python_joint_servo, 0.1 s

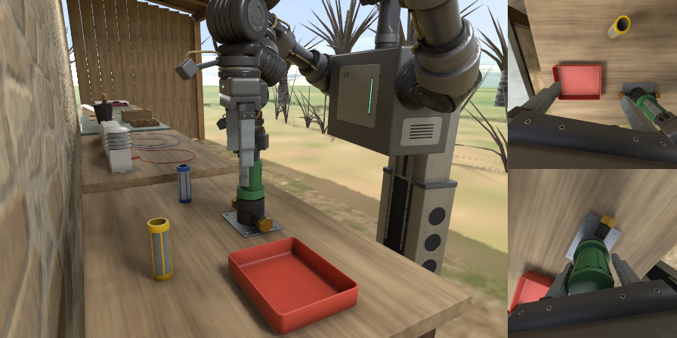R joints 117 -18 -120 83 -53 30 -133, 476 98 126, 0 0 -100, -54 -84 0, 68. L joints 132 33 -132 92 -73 34 141, 552 344 252, 0 0 -100, 0 -100 0, 110. Torso joints 715. Base. Camera 657 880 373, -23 -94 -27, -97 24 0
right.servo_j([2.040, -0.322, -2.102, 1.441, -0.933, 0.523, -2.323])
right.gripper.move(0.068)
left.servo_j([2.303, 0.580, -2.307, 1.600, -1.273, 0.585, 2.454])
left.gripper.move(0.110)
torso.move(0.715)
base.move(0.000, 0.000, 0.000)

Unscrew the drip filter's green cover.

right.servo_j([2.026, -0.316, -2.080, 1.433, -0.965, 0.513, -2.212])
